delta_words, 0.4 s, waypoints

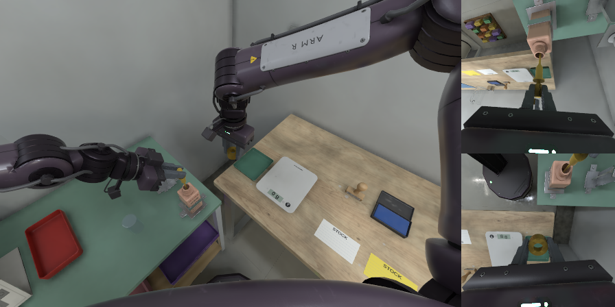R 7 436 364, 0 100 0, -80 0 60, 36. L -149 441 293, 63 69 35, -49 0 87, 13. Base. Camera 647, 0 77 64, 100 0 0

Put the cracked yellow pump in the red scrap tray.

R right 0 close 36 L left 9 up 81 near 4 tipaway 2 cw 1 tipleft 2 close 13 B500500500
